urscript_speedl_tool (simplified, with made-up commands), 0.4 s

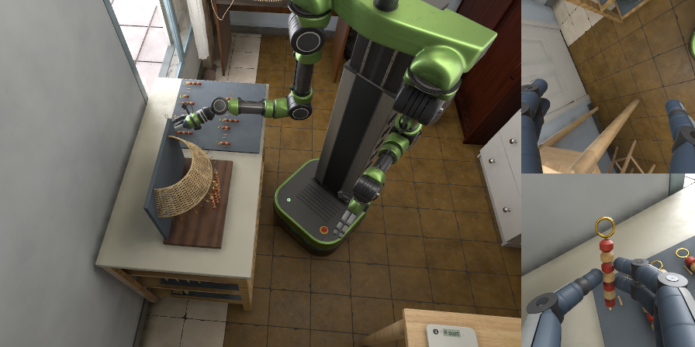R -386 1247 975, -85 51 14, 32 29 90, 11, tips 0 -14 144, 12 15 146, -12 14 146. L 340 1317 532, -32 85 -42, 51 53 68, 126, tips 0 75 145, 12 -74 147, -12 -74 146. Base. Camera 1340, 0 86 51, 100 0 0

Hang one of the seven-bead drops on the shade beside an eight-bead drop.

right: speedl(in_tool([-0.041, 0.003, -0.084, -0.25, 0.63, 0.02]), a=5)
right: rq_move(239)
right: set_thumb([0.000, 0.000, 0.000])
right: set_index([0.000, 0.000, 0.000])
right: set_middle([0.000, 0.000, 0.000])
left: speedl(in_tool([0.000, 0.000, 0.000, 0.00, 0.00, 0.00]), a=5)
left: rq_move(0)
left: set_thumb([0.000, 0.000, 0.000])
left: set_index([0.000, 0.000, 0.000])
left: set_middle([0.000, 0.000, 0.000])
set_base([0.000, 0.000, 0.000])
